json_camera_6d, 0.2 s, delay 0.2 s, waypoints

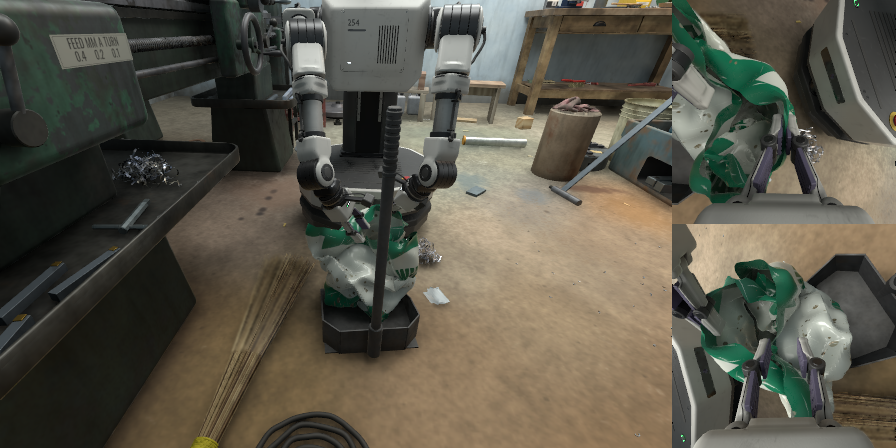R 67 20 878, 52 61 59, -37 79 -49, 34. L 147 -38 943, -41 37 84, 43 -73 53, 2. Camera 733, 0 -86 -52
{"right": {"position": [0.067, 0.020, 0.878], "rotation": [0.770, -0.039, -0.637, -0.368, 0.788, -0.494], "gripper": 0.034}, "left": {"position": [0.147, -0.038, 0.943], "rotation": [-0.806, -0.575, -0.141, 0.429, -0.731, 0.530], "gripper": 0.002}}

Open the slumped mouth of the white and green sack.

{"right": {"position": [0.083, 0.036, 0.898], "rotation": [0.753, 0.058, -0.656, -0.425, 0.804, -0.417], "gripper": 0.034}, "left": {"position": [0.148, -0.038, 0.942], "rotation": [-0.808, -0.573, -0.135, 0.430, -0.731, 0.530], "gripper": 0.000}}
